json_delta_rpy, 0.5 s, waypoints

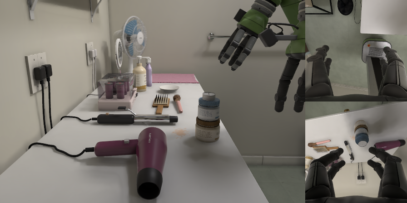R 407 -102 239, 49 -6 -87, 13 99 0, 61, tips 18 -38 147, 18 39 147, -18 38 146, -18 -38 146. L 350 244 196, 0 14 -99, 0 -99 -14, 126, tips 18 74 147, 18 -74 147, -18 -74 147, -18 74 147. Camera 589 659 337, 5 -96 -28, -100 -5 -1

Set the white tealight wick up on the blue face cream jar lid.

{"done": true}
